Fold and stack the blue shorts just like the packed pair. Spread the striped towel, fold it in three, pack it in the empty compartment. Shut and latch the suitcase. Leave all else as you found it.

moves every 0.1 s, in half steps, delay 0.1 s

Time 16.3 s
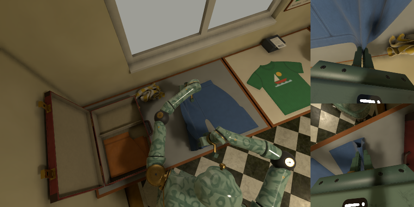C566 R556745292472596494407471479010e637696267 L532759397473589536404475490006e495716326

B513478510
B514476511
B514475512
B515474513
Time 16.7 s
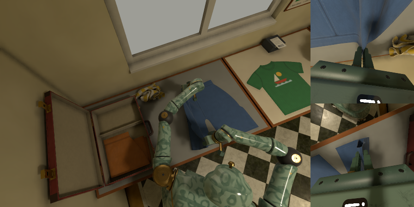C566 R563745294472596493407471476010e645696271 L536759398472589535404475487006e502716326

B516472513
B517471514
B517470514
B518469515
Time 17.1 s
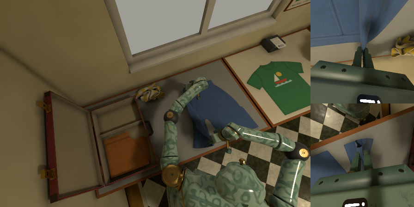C566 R573745297472596492408471473010e655696277 L542759399471589534405475484006e510716326

B518468515
B519468515
B519467515
B519467516
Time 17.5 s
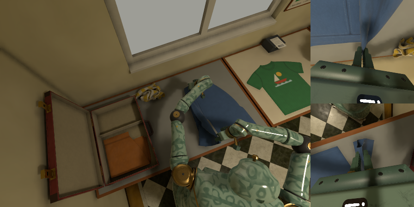C566 R584745301473596490410471469010e667696284 L548759401469589533405475480006e520716327

B519467516
B519467516
B519467515
B519468515
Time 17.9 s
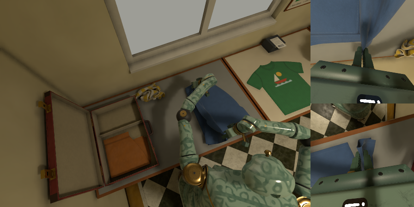C566 R594745305473596489411471464010e678696293 L554759404468589531406475475006e529716328

B519468515
B519468515
B518469515
B517470514
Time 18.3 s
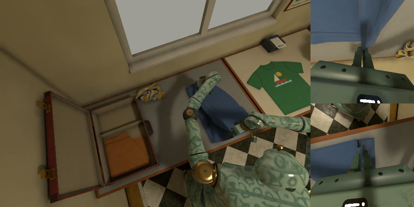C566 R605745310474596488413471461010e690696301 L560759407467589530408475471006e539716330

B516471514
B516473513
B515474512
B515475512
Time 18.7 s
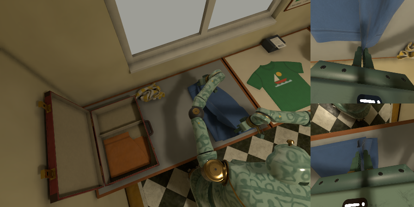C566 R615745314474596487415471457010e699696309 L566759410465589528409475467006e547716332

B514476511
B512478510
B511480510
B510482509
